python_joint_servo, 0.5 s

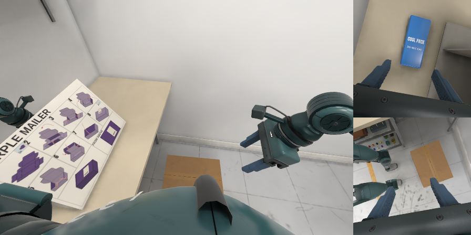R joints 82 63 -86 131 92 -69 -20, 344 -146 215, 3 38 -92, 100 -6 0, 71. L joints 99 88 -128 72 108 -43 -17, 395 646 87, 34 2 -94, 10 -99 1, 83. Torso joints 454. Base. Head 11 46. Camera 108 15 583, 68 13 -72, 19 -98 0
right.servo_j([1.427, 1.098, -1.493, 2.289, 1.612, -1.205, -0.343])
right.gripper.move(0.071)
left.servo_j([1.722, 1.533, -2.240, 1.257, 1.878, -0.752, -0.298])
left.gripper.move(0.083)
torso.move(0.454)
base.move(0.000, 0.000, 0.000)
head.move(0.187, 0.803)

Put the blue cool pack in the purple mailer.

right.servo_j([1.427, 1.098, -1.493, 2.287, 1.615, -1.206, -0.344])
left.servo_j([1.578, 1.387, -2.185, 1.113, 1.995, -0.695, -0.341])
head.move(0.186, 0.800)
